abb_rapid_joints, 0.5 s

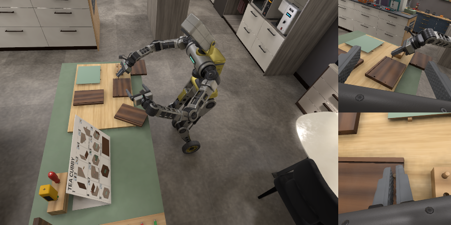R joints 60 36 -59 88 37 -65 -138, 638 -187 935, 70 7 -71, 9 -100 0, 6. L joints 54 36 -17 70 -62 78 -60, 573 198 1136, 25 -97 -7, -97 -25 0, 100. Torso joints 401. Base. Camera 737 1092 2019, -27 -58 -77, -95 30 11
T_ROB_R: MoveAbsJ [59.9,35.9,-58.7,88.3,36.7,-65.4,-138.3], vmax, fine, tool0;
T_ROB_R: g_MoveTo 6.3;
T_ROB_L: MoveAbsJ [54.4,35.7,-16.6,69.9,-61.9,78.2,-59.8], vmax, fine, tool0;
T_ROB_L: g_MoveTo 100.3;
Set_torso [400.9];
Set_base [0.0,0.0,0.0];

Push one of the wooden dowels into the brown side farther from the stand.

T_ROB_R: MoveAbsJ [59.3,35.8,-58.9,87.9,36.0,-64.5,-138.1], vmax, fine, tool0;
T_ROB_R: g_MoveTo 0.0;
